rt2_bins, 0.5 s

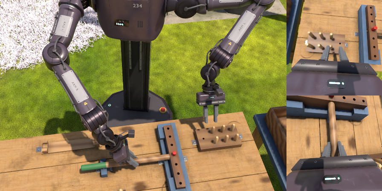R 612 76 42, 8 58 -81, 94 24 26, 23. L 416 379 104, 58 14 -80, 23 -97 0, 30. Camera 1174 151 1250, -60 -5 -80, -10 99 1

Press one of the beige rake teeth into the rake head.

0 128 128 128 128 128 128 255 121 137 123 128 128 128 186
